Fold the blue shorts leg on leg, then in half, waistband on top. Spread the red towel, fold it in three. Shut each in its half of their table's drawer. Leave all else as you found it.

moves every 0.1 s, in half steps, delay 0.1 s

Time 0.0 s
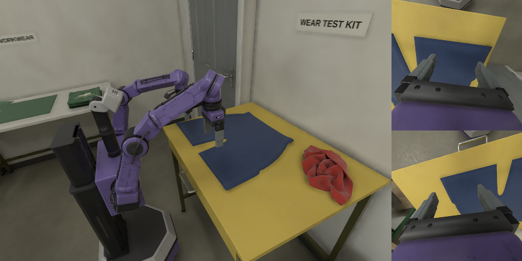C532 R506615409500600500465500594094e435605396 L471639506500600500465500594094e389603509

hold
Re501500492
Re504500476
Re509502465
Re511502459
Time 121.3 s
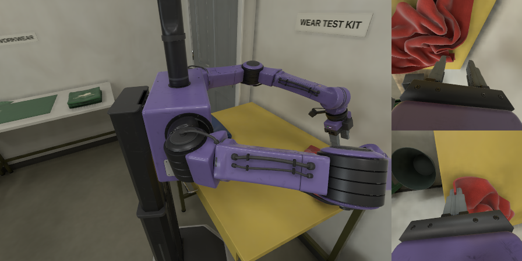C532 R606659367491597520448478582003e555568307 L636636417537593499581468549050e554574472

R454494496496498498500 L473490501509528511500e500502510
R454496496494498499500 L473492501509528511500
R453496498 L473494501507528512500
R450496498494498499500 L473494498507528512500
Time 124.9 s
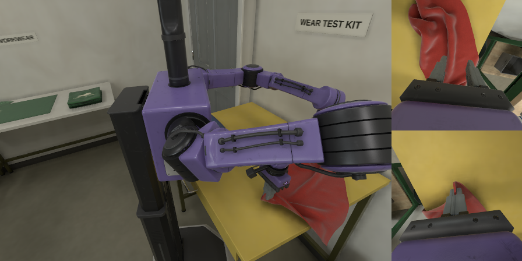C532 R550655369494600502459496591003e547546304 L609634396515598490550484415047e554577472

R459500509494504502500 L481506466503540498500e502518480
R459500509494504502500 L480506465503540498500
R462500509492504503500 L481506466503538498500
R465498507494504502500 L484506472505532496500
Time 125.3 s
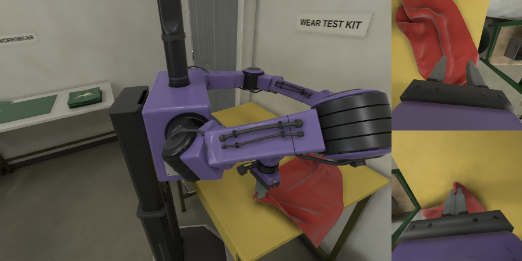C532 R543655371493600499461499592003e549544308 L606635390514598489528486405047e555579469

R474500505494504502500 L487506477503526498500
R484500502 L492502486
hold
R498500501500500500500
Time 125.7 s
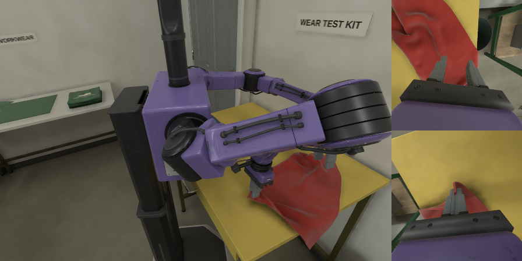C532 R539655371492600496463501593003e550542313 L604635387514598489514487402047e555580466

hold
L500500500
hold
hold
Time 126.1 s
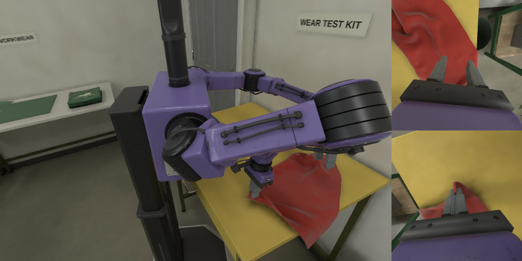C532 R538655372492600496463501593003e550542313 L604635387514598489514487402047e555580466

hold
hold
hold
hold
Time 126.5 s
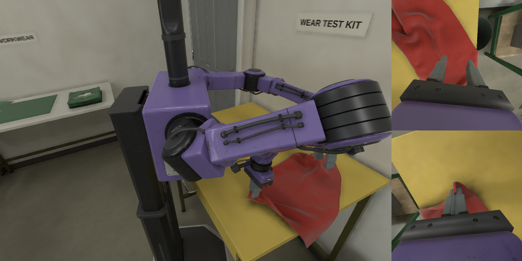C532 R538655372492600496463501593003e550542313 L604635387514598489514487402047e555580466

hold
hold
hold
hold
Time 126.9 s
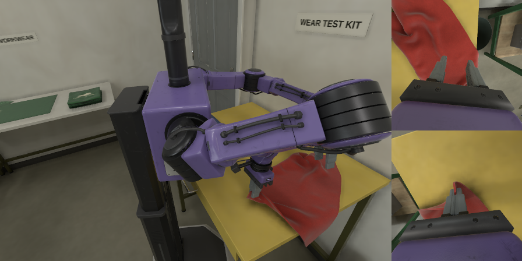C532 R538655372492600496463501593003e550542313 L604635387514598489514487402047e555580466

hold
hold
hold
hold
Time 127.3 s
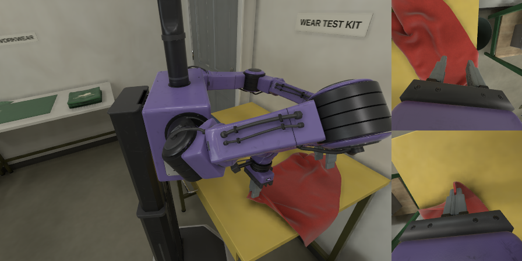C532 R538655372492600496463501593003e550542313 L604635387514598489514487402047e555580466

B495500506
B484500519
B470499537
R492496503 L491494505 B458498553
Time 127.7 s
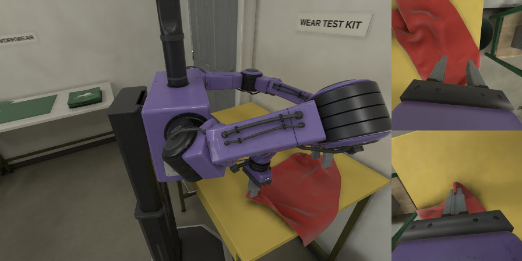C532 R536655373491600496460500592003e549542315 L602636391513599490517487402047e551580467

B449497564
R492496503 B444497569
B443496569
B447497565
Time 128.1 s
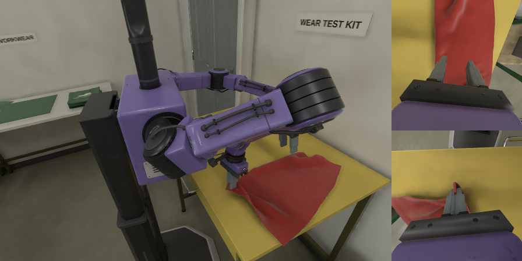C532 R517655384493600494444501583003e542542328 L578635413516598492534487407047e518580478

L502502499 B456498554
B468499539
L506504501 B481499523
R507502499 L509504498
